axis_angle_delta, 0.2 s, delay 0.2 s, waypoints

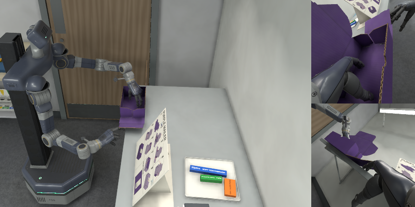R 518 -256 763, 66 49 -57, 42 39 82, 96, tips 15 -10 124, 24 103 125, 6 102 125, -9 41 66, -21 39 60. L 598 35 816, 1 -1 -100, -65 76 -1, 85, tips 15 4 124, 24 -94 126, 6 -97 125, -10 -41 59, -22 -41 54. Base. Camera 711 -1566 2001, 2 80 -60, 100 1 4

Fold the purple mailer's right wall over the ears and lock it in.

right position: 0.7 0.5 4.7; rotation: -0.76 0.42 0.50 5.8; gripper: 5.4; thumb: 0.1 3.3 0.2; index: -0.1 -1.2 0.3; middle: 0.0 -1.3 0.1; ring: -0.1 0.0 -0.3; little: 0.0 0.0 -0.4
left position: -0.1 0.2 -1.4; rotation: 0.44 0.89 -0.05 1.0; gripper: 7.0; thumb: 0.1 -0.7 0.1; index: 0.0 0.1 0.0; middle: 0.0 0.3 0.1; ring: 0.0 0.0 0.1; little: 0.1 0.1 0.0
base: 0.0 0.0 0.0
